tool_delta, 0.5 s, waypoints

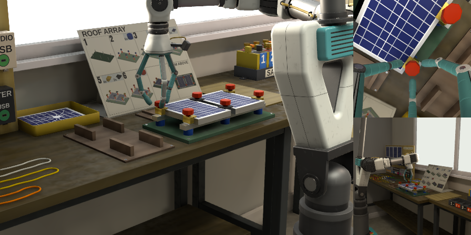R -54 453 1673, 0 100 0, -70 0 -72, 43, tips 0 -28 200, 24 14 200, -23 15 200. Base. Camera 525, 0 29 96, 100 0 0

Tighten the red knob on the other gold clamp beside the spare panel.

R503500463501500392499t500501500i499500500m500499500 B500500500
